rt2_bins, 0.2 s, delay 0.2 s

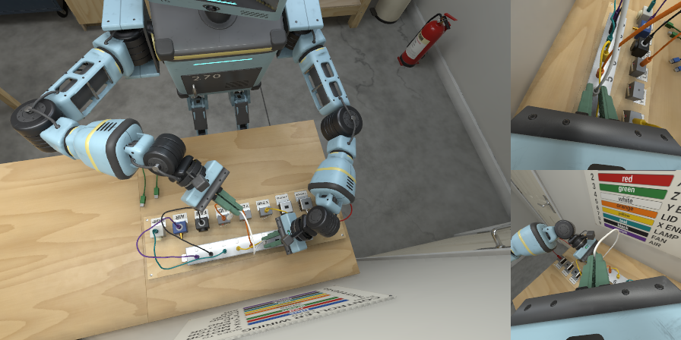R 579 -38 1188, 58 64 -50, 74 -67 1, 2. L 655 54 958, 7 -67 -74, -99 -10 -1, 12. Base. Camera 706 -73 1847, -31 14 -94, 19 98 9

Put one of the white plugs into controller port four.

0 128 128 128 128 128 128 255 128 128 122 128 128 128 254 128 128 128
